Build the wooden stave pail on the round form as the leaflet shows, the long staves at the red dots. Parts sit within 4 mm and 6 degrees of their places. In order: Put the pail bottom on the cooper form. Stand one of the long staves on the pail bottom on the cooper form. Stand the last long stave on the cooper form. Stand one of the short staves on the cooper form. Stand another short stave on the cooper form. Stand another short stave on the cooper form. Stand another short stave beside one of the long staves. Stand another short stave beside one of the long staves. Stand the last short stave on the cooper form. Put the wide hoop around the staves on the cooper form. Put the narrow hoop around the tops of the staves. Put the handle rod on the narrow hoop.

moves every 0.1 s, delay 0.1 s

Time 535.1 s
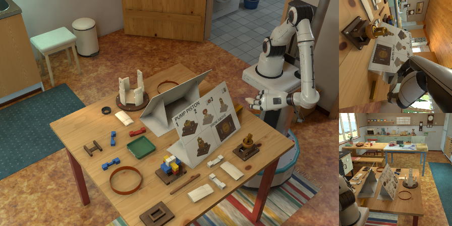C543 R623819622472566570404483478031t521531676i522601678m509564589r485561579l469559572e663707662

R472438502482523505500
R463439504481522507500
R457445507482520508500
R451449511483519510500
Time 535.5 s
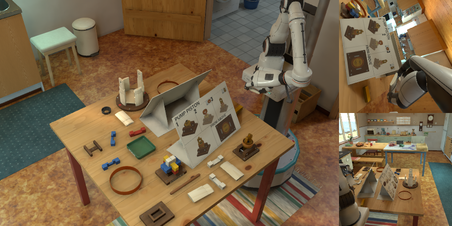C543 R612791622491585552404478519031t521531676i522601678m509564589r485561579l469559572e656699680

R446454515484518512500
R444460519486518513500
R441464523487518514500
R440470527489517515500
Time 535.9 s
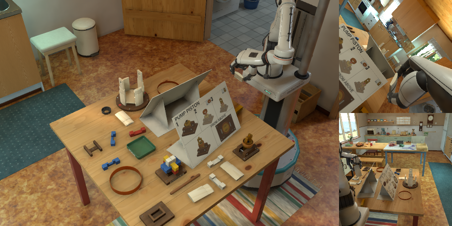C543 R590771627489594531418474551031t521531676i522601678m509564589r485561579l469559572e653696691

R439475531490518515500
R439483534491518514500
R440490536492518513500
R439498538493518513500
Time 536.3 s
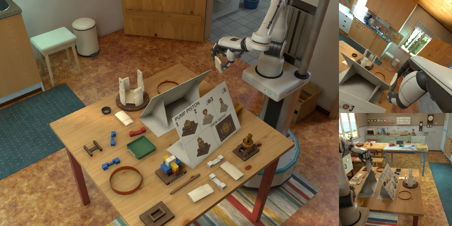C543 R563760639478596520441471575031t521531676i522601678m509564589r485561579l469559572e650696694

R441507538493517511500
R442516537494516510500
R441525535494516509500t501530493
R443533532494514508500
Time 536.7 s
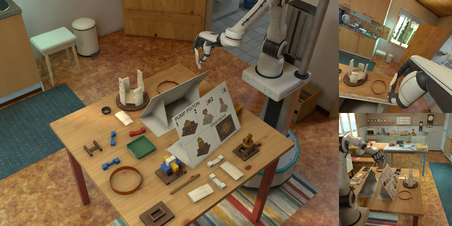C543 R537762655469594516467474591031t521531676i522601678m509564589r485561579l469559572e642697691

R446539528494512507500
R448544525494511506500
R450549522494509506500
R452552519494507506500
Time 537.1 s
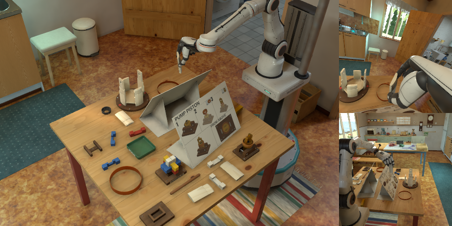C543 R513778667464592514488481597031t520531676i522601678m509564589r485561579l469559572e626704685

R455554516494506505500
R457557513494505505500
R459559511494503505500
R461559509493502505500
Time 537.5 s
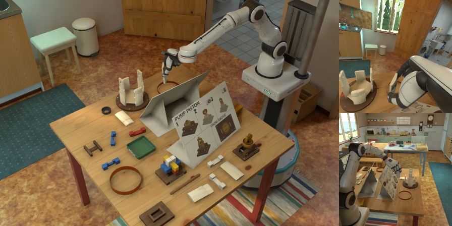C543 R492801673460591510500489599031t520531676i522601678m509564589r485561579l469559572e608715681

R464558508493502505500
R469552506495501504500
R475542504496500504500
R482530502t503530493
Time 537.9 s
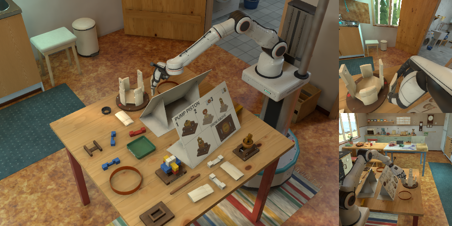C543 R476826676455589504504497600031t520531676i522601678m509564589r485561579l469559572e593729679

R489518502
R495509501499499501500
hold
hold
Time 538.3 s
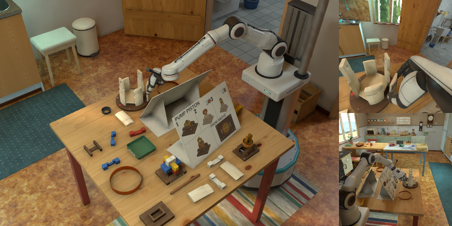C543 R470834677453588502504500600031t520531676i522601678m509564589r485561579l469559572e589736679

R500500500
hold
R501501501
R500501501500501501500
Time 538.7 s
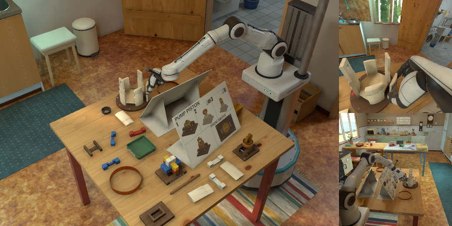C543 R469835677453588502503500600031t520531676i522601678m509564589r485561579l469559572e588736679

R498501501500502502500
R497502500500502503500
R496502500501502503500
R496502500501503503500
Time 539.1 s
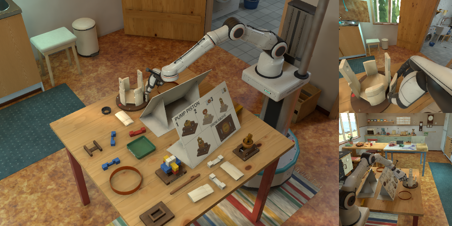C543 R468835677451587503506500600031t520531676i522601678m509564589r485561579l469559572e588737678

R497503500501503503500
R497503500500502503500
R498504501500502502500
R500505501
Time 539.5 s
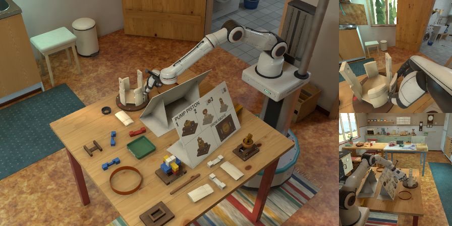C543 R466836677447585506510499600031t520531676i522601678m509564589r485561579l469559572e586740677

R501505500
R501505500
R501500500
hold
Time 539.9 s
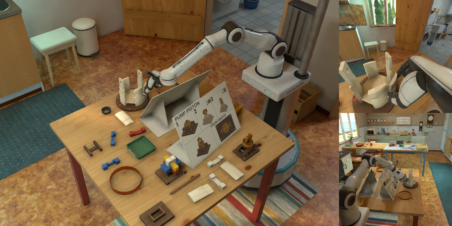C543 R466837677447584507511499599031t521531676i522601678m509564589r485561579l469559572e586742677

hold
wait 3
Rt502525494i502476494
Rt501509498i501491498
Rt500499500i501500500
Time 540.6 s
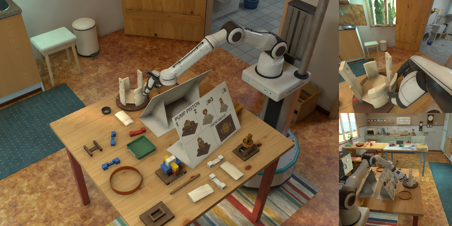C543 R466837677447585507511499599031t521531676i522601678m509564589r485561579l469559572e586742677

Rt500499500i501501500
Rt500499500i500501500
Rt500499500i500502500
Rt500495500i500505500m500499502r500499501l500499501
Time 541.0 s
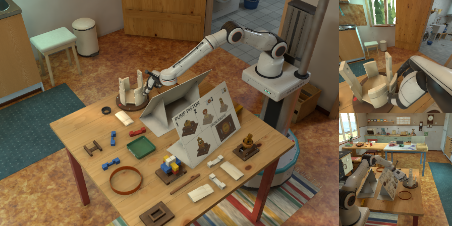C543 R466837677447585507511499599035t521528676i522604678m509564589r485561579l469559572e586742677

Rt500493500i499507500m500499508r500498506l501498505
Rt500495500i499504500m500499508r500498505l501498504
Rm500500509r500498508l501498507
Rt501500500m499500508r500500505l500499505
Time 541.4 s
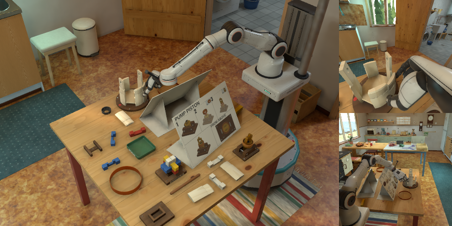C543 R466837677447585506511499599043t521522676i521610678m509563597r485559585l469557577e586742677

Rm499499507r500500505l500500504
Rr500500503l501500502
Rr500500503l501500502
R501500501500500499500m500500501r500500502l501500502
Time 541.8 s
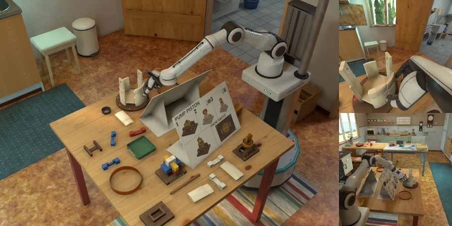C543 R466837677447585506511499599042t521522676i521610678m508562604r486558591l469556582e586742677

R504500501499500493500r500499502l501500502
R507500501497501487500
R509501501497501488500r500499501l501499501
R508505502499500492500l500499501
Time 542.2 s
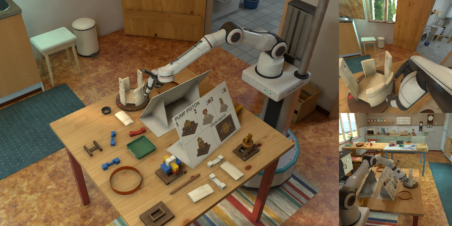C543 R468837677458590505511500599042t522522676i521610678m508562605r486558593l470556584e585743677

R506511509500499495500
R504518516499500497500
R502522519
R502523517
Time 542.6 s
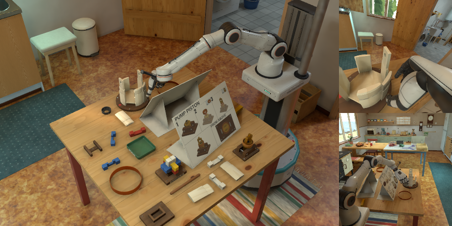C543 R471843682464593504511501599042t522522676i521610678m508562605r486557593l469555585e583744679

R502521515
R501518512
R501511506
hold
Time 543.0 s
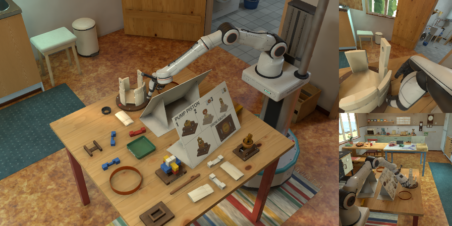C543 R471852687464593503511501599042t522522676i521610678m508562605r486557593l469555585e581746682

hold
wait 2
R502500500
hold
hold
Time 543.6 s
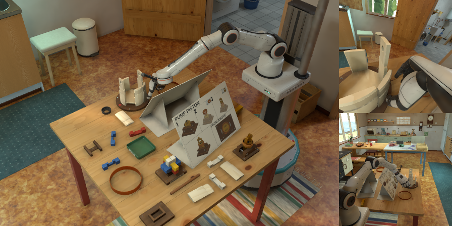C543 R471852687464593503511501599042t522522676i521610678m508562605r486557593l469555585e581746682

hold
R500500501
R499500501
R497500501
R496500501
